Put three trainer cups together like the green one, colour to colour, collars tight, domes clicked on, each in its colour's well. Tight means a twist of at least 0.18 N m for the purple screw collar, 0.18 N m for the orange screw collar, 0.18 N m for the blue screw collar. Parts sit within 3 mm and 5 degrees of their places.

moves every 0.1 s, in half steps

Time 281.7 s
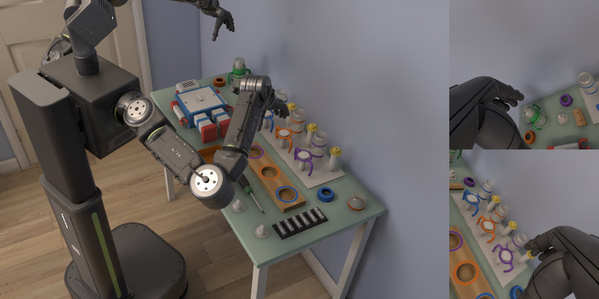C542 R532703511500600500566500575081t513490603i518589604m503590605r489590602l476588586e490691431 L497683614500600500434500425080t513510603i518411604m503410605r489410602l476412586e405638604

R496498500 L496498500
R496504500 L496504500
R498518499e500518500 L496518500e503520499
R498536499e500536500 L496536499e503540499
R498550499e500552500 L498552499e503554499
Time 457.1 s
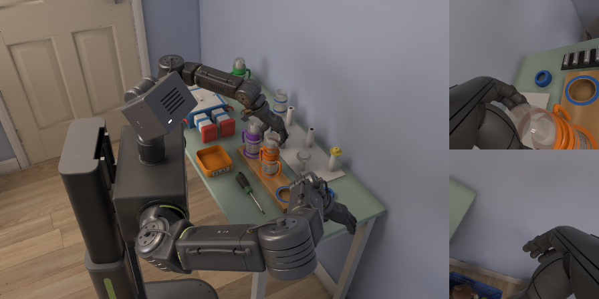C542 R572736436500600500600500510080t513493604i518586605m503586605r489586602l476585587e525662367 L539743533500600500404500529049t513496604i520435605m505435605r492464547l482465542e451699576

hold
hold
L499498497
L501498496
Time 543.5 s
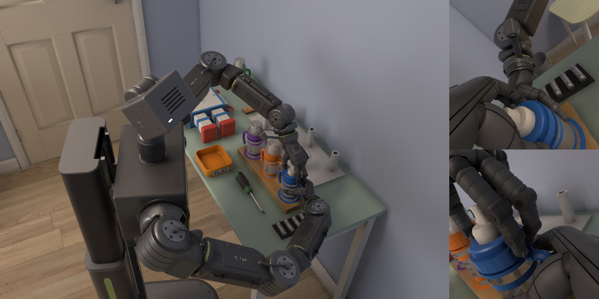C542 R555769505432542560566500575051t514508605i517570605m503571605r489570602l477566592e529737400 L554754506499600502451497587053t518489605i519423605m503424605r492467550l482467545e487692568

Rt499529494i500484498m501492499r500496500 L498496493496628499500t492485497m502509499r500499498l500499498
L498496493496618499500t489485497i501506500m503510499
Rt497527494m501491499 L500496496496604499500
L500498496497574501500t487488498i501502500m502511499r500499499l500499499
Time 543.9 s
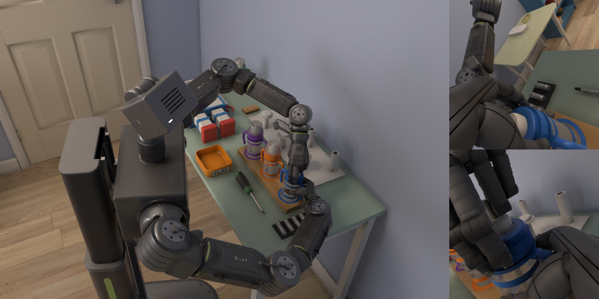C542 R556768504432542560567500575050t515509605i517571605m503572605r489570602l477566592e529737399 L554754505500600501515499599047t520486604i520428606m504424605r492466549l482466544e497696562

hold
hold
Rt496527494 L499498497501508498500
hold
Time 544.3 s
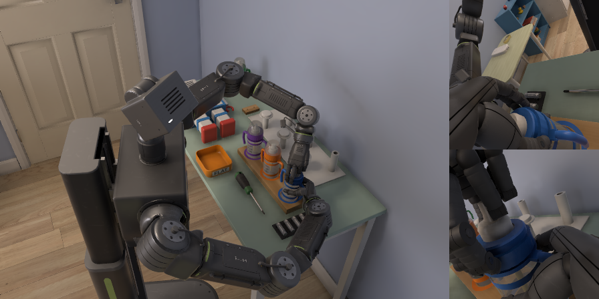C542 R556768504433543561567500574050t514508605i517570605m503572605r489570602l477566592e529737399 L554754505498600500531501595045t521484604i520428606m506425605r492465548l482465543e500696559

hold
Rt498517498i500491500m501494500r500498500 Lt492495499m501506499
R496498499t500503500i500498500m500499500r500499500 L501498496501500496500t498499500m500501500
R497498497t500499500i500501500m500501500r500501500l500501500 Lt500501500i500499500m500499500
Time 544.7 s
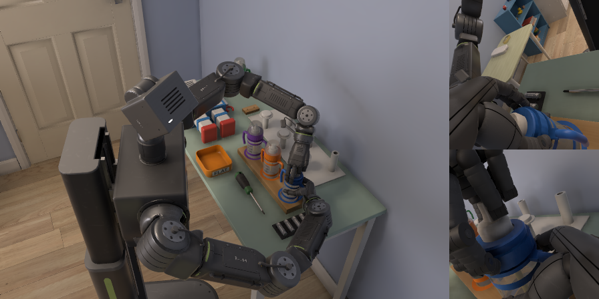C542 R556768504433543560567500575053t514507605i518571605m503572605r489570602l477566592e529737399 L554754505499600500532500595046t523485604i521428606m506424605r492465548l482465543e500696559

Rt500499500i500502500m500502500r500502500l500502500 L501496498t499502500i500498500m500499500
R498498495t500499500i500502500m500502500r500503500l500503500 L498494499t498502500i500497500m500498500
R503494493t500498500i500502500m500502500r500503500l500503500 L498488499t498503500i500497500m500498500e503490497
R520484478t500493500i500506500m500507500r500507500l500507500 L496464499t495512501i500493500m500493500r500500502l500500501e501478498
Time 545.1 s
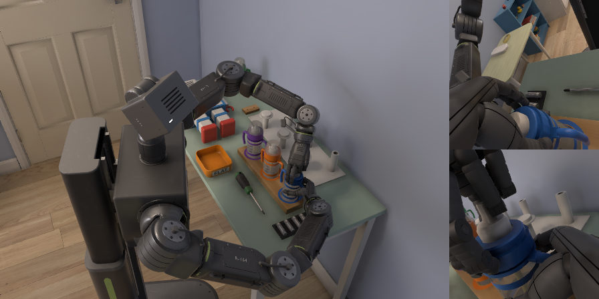C542 R556768504432542560566500575057t514505605i518574605m503575605r489573602l477570592e529737399 L555753505500600500532500595052t522488604i521425606m506421605r492465548l482465543e500696559

R539472462t499489500i500511500m500512500r501510500l500512497 L496438499500496500500t493519500i499491500m500489500r500502503l500501503
R552464450t499489500i500509501r501510500l500512496 L499416504500484500500t493515500i499492500m500492500r500501505l501502504
R558456446499500497500i500506500m500505500r501508500l500508496 L499406514500470500500t495505500i499499500m499500500l501501504
R554442450493498491500i500502500 L499410536500460500500t497501500i500501500m499502500r500500503l500500503
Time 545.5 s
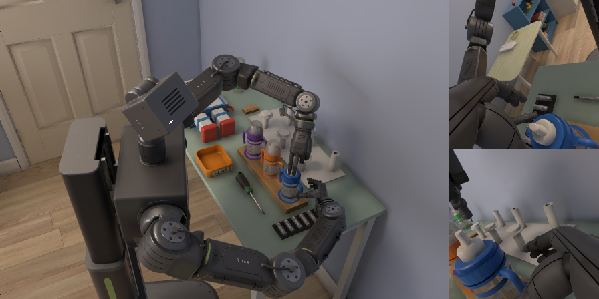C542 R565762496432543559566500575080t513493604i518584606m503586605r490585602l477582589e531734396 L555740507500600500522500598075t514503605i520417606m505414605r492466553l482467547e498691561

R542426459484498481500l499504498e529428475 L497422557500454500500t498500500m500503500l500500502
R526404472478496474500e535404471 L498442577500452500500m500503500r500500502
R511390478474496468500 L497462589500450500500l500500501
R493392469472496467500 L498482598500450500500l500500501
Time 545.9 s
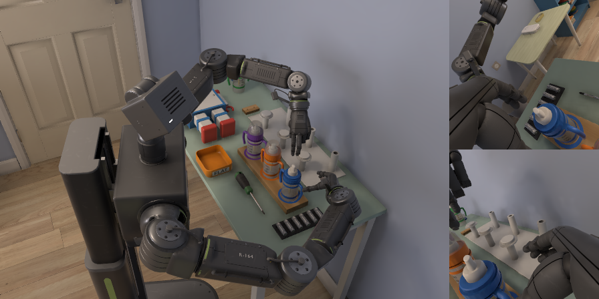C542 R569748491438559552564500577081t513493604i518585606m503586605r490586602l477583588e537720391 L554731519500600500495500600074t513504605i520417606m505417605r492466555l482467549e488688567

R476404452471496465500l500502499 L498496603500450500500
R460424426471494465500 L498506603500452500500
R450444409471494465500 L498512603500452500500e449510521
R443462398471494465500 L498516603503450499500e452508518
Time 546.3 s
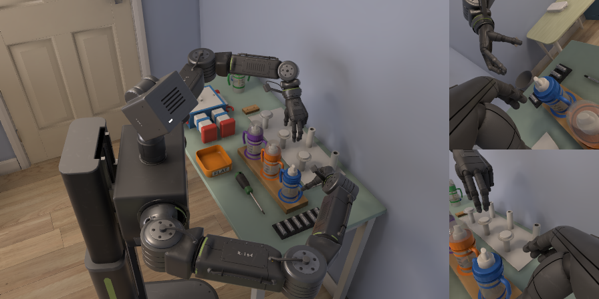C542 R564737480451578539562500578081t513493604i518585606m503586605r490586602l477585587e538703379 L555732536500600499467500595074t513504605i520417606m505417605r492466555l482467550e478691571

R441474395472494463500e471416405 L498518603503450499500
R437484393472494463500e463422408 L498522603503450499500
R437492393470494462500e457428414 L497524600500452500500
R438496391469494464500e451440416 L498530587500456500500
